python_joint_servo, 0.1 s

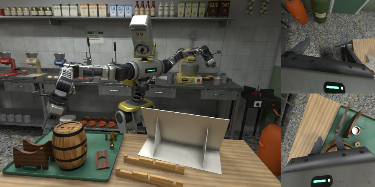R joints 74 111 -77 88 -111 82 80, 212 -728 1029, -8 -44 -89, -98 18 0, 40. L joints 46 111 -27 123 -96 74 52, 375 473 1167, 55 29 -78, 46 -89 0, 110. Torso joints 443. Base. Camera 987 -884 1403, -71 64 -29, 67 75 2
right.servo_j([1.285, 1.929, -1.349, 1.531, -1.931, 1.435, 1.405])
right.gripper.move(0.040)
left.servo_j([0.805, 1.944, -0.476, 2.149, -1.667, 1.286, 0.902])
left.gripper.move(0.110)
torso.move(0.443)
base.move(0.000, 0.000, 0.000)

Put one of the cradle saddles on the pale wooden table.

right.servo_j([1.262, 1.891, -1.418, 1.366, -1.878, 1.422, 1.539])
left.servo_j([0.804, 1.943, -0.475, 2.149, -1.668, 1.287, 0.903])
